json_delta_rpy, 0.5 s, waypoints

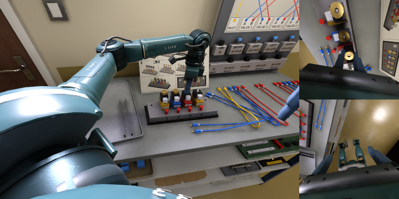R 348 -51 1206, 0 0 -100, 0 -100 0, 110. L 541 280 1021, 0 0 -100, 88 47 0, 25. Base. Head 46 40. Camera 88 61 1353, 54 55 -64, 72 -70 0

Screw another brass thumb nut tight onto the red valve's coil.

{"right": {"position": {"x": 0.6, "y": -0.2, "z": -0.2}}, "left": {"position": {"x": 1.3, "y": -0.6, "z": -0.1}, "rotation": {"roll": 0.0, "pitch": 0.0, "yaw": -65.0}, "grip": 0.14}, "base": {"forward": 0.0, "left": 0.1, "turn_left": 0.0}, "head": {"pan": -0.1, "tilt": 0.0}}
